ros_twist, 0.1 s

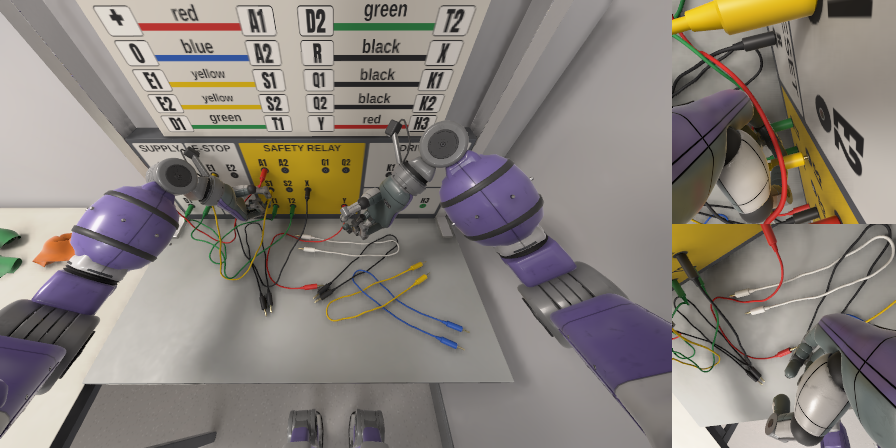R 400 -10 1016, -45 86 -23, 21 -14 -97, 11, tips 17 29 107, 17 65 107, 7 43 74, -10 40 66. L 554 166 940, 41 -89 -21, 4 -21 98, 0, tips 13 -36 106, 18 -56 109, 7 -45 63, -10 -44 56. Base. Head 0 52. Camera 133 0 1363, 62 0 -79, 0 -100 0

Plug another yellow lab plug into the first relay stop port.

right_twist: {linear: {x: 0.000, y: 0.000, z: 0.000}, angular: {x: 0.00, y: 0.00, z: 0.00}}
right_gripper: {position: 0.011}
right_thumb: {thumb_x: 0.000, thumb_y: 0.000, thumb_z: 0.000}
right_index: {index_x: 0.000, index_y: 0.000, index_z: 0.000}
right_middle: {middle_x: 0.000, middle_y: 0.000, middle_z: 0.000}
right_ring: {ring_x: 0.000, ring_y: 0.000, ring_z: 0.000}
left_twist: {linear: {x: 0.011, y: 0.010, z: 0.002}, angular: {x: 0.00, y: 0.00, z: 0.00}}
left_gripper: {position: 0.000}
left_thumb: {thumb_x: 0.000, thumb_y: 0.000, thumb_z: 0.000}
left_index: {index_x: 0.000, index_y: 0.000, index_z: 0.000}
left_middle: {middle_x: 0.000, middle_y: 0.000, middle_z: 0.000}
left_ring: {ring_x: 0.000, ring_y: 0.000, ring_z: 0.000}
cmd_vel: {linear: {x: 0.000, y: 0.000}, angular: {z: 0.00}}
head: {pan: 0.00, tilt: 0.00}
